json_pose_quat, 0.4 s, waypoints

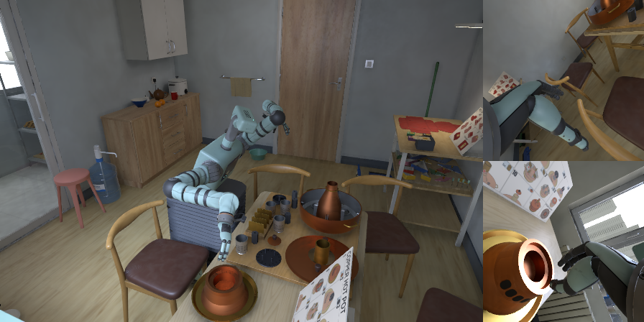R 469 -708 894, -13 -41 -90, 49 -82 30, 27, tips 12 20 104, 18 59 106, 4 59 105. L 349 446 975, 0 1 -100, -100 9 0, 81, tips 13 10 103, 18 -89 104, 3 -90 105. Base. Camera 876 -1447 1658, -36 83 -42, 92 39 -1
{"right": {"position": [0.469, -0.708, 0.894], "rotation": [0.187, 0.946, 0.237, -0.115], "gripper": 0.027, "thumb": [0.012, 0.020, 0.104], "index": [0.018, 0.059, 0.106], "middle": [0.004, 0.059, 0.105]}, "left": {"position": [0.349, 0.446, 0.975], "rotation": [0.001, -0.675, 0.737, 0.002], "gripper": 0.081, "thumb": [0.013, 0.010, 0.103], "index": [0.018, -0.089, 0.104], "middle": [0.003, -0.090, 0.105]}, "base": [0.000, 0.000, 0.000]}

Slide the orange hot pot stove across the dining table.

{"right": {"position": [0.452, -0.723, 0.889], "rotation": [0.115, 0.887, 0.446, -0.040]}}
